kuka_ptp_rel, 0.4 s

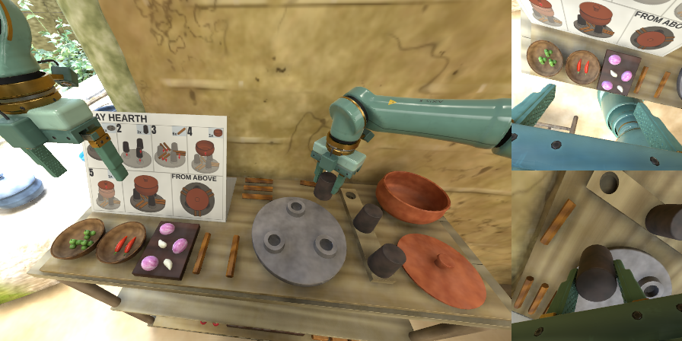R joints 115 31 -107 89 -108 96 -108, 561 -160 924, 1 0 -100, -71 -70 -1, 47. L joints 163 64 -130 118 157 -115 85, 406 323 1071, 0 0 -100, 0 -100 0, 110. Torso joints 241. Base. Head 5 41. Camera 193 7 1282, 75 6 -66, 8 -100 0

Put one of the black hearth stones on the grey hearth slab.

R: PTP_REL {A1 -1.11, A2 -6.71, A3 2.00, A4 2.29, A5 -0.65, A6 -0.31, A7 9.43}
R: GRIP(36.8)
L: PTP_REL {A1 -0.01, A2 -0.09, A3 0.02, A4 0.01, A5 0.01, A6 0.05, A7 0.04}
